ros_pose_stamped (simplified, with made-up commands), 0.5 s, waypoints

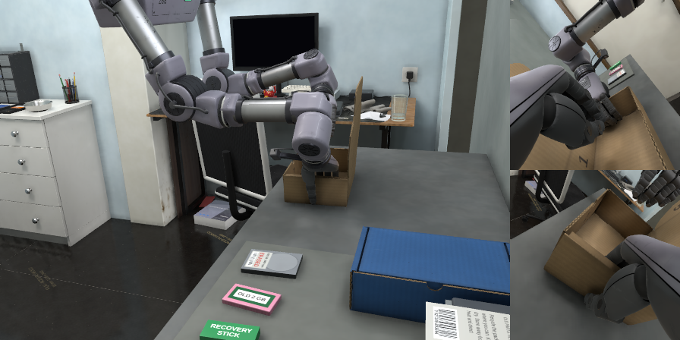R 483 -120 856, -1 6 -100, -12 99 6, 4, tips 15 40 122, 21 59 125, 5 60 124, -12 60 121, -31 60 109. L 443 31 958, 10 -46 -88, -19 86 -47, 0, tips 15 -45 122, 21 -55 126, 5 -50 126, -11 -51 122, -29 -52 109. Base. Camera 753 -1077 1297, -38 86 -34, 92 38 -5
right_pose: {position: {x: 0.4835, y: -0.1199, z: 0.8564}, orientation: {x: 0.062, y: -0.998, z: -0.029, w: 0.001}}
right_gripper: {position: 0.0039}
right_thumb: {thumb_x: 0.0152, thumb_y: 0.0404, thumb_z: 0.1221}
right_index: {index_x: 0.0215, index_y: 0.0588, index_z: 0.1247}
right_middle: {middle_x: 0.0050, middle_y: 0.0597, middle_z: 0.1240}
right_ring: {ring_x: -0.0120, ring_y: 0.0604, ring_z: 0.1210}
right_little: {little_x: -0.0307, little_y: 0.0596, little_z: 0.1086}
left_pose: {position: {x: 0.4428, y: 0.0311, z: 0.9581}, orientation: {x: -0.103, y: 0.965, z: -0.241, w: 0.026}}
left_gripper: {position: 0.0000}
left_thumb: {thumb_x: 0.0154, thumb_y: -0.0445, thumb_z: 0.1219}
left_index: {index_x: 0.0211, index_y: -0.0547, index_z: 0.1256}
left_middle: {middle_x: 0.0050, middle_y: -0.0504, middle_z: 0.1258}
left_ring: {ring_x: -0.0111, ring_y: -0.0508, ring_z: 0.1219}
left_little: {little_x: -0.0291, little_y: -0.0522, little_z: 0.1095}
base: {forward: 0.0000, left: 0.0000, turn_left: 0.000}

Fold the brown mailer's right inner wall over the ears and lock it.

right_pose: {position: {x: 0.4842, y: -0.1198, z: 0.8584}, orientation: {x: 0.062, y: -0.998, z: -0.028, w: 0.000}}
right_gripper: {position: 0.0004}
right_thumb: {thumb_x: 0.0192, thumb_y: 0.0627, thumb_z: 0.1120}
right_index: {index_x: 0.0205, index_y: 0.0408, index_z: 0.1177}
right_middle: {middle_x: 0.0050, middle_y: 0.0549, middle_z: 0.1220}
right_ring: {ring_x: -0.0120, ring_y: 0.0574, ring_z: 0.1200}
right_little: {little_x: -0.0337, little_y: 0.0576, little_z: 0.1088}
left_pose: {position: {x: 0.4429, y: 0.0311, z: 0.9581}, orientation: {x: -0.103, y: 0.965, z: -0.241, w: 0.026}}
left_thumb: {thumb_x: 0.0154, thumb_y: -0.0447, thumb_z: 0.1213}
left_index: {index_x: 0.0211, index_y: -0.0517, index_z: 0.1246}
left_middle: {middle_x: 0.0050, middle_y: -0.0500, middle_z: 0.1256}
left_ring: {ring_x: -0.0115, ring_y: -0.0507, ring_z: 0.1219}
left_little: {little_x: -0.0294, little_y: -0.0530, little_z: 0.1094}
base: {forward: 0.0000, left: 0.0002, turn_left: 0.000}
